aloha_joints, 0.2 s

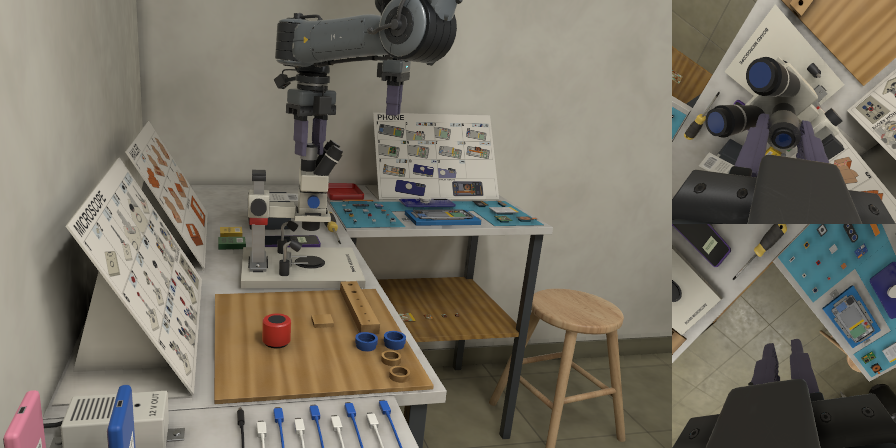R joints 27 61 -60 115 -74 -36 132, 299 -300 335, 0 0 -100, 0 -100 0, 17. L joints 13 -1 -26 77 -71 -86 -114, 394 30 278, 2 1 -100, 50 86 2, 34. Torso joints 767. Base. Camera -65 1187 515, 30 -90 -31, -94 -33 5
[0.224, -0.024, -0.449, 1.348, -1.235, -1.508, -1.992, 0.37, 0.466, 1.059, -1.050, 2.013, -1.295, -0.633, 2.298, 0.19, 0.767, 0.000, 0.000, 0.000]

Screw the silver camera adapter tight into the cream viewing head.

[0.233, -0.017, -0.460, 1.342, -1.245, -1.494, -2.140, 0.01, 0.467, 1.059, -1.049, 2.011, -1.295, -0.633, 2.297, 0.19, 0.768, 0.000, 0.000, 0.000]
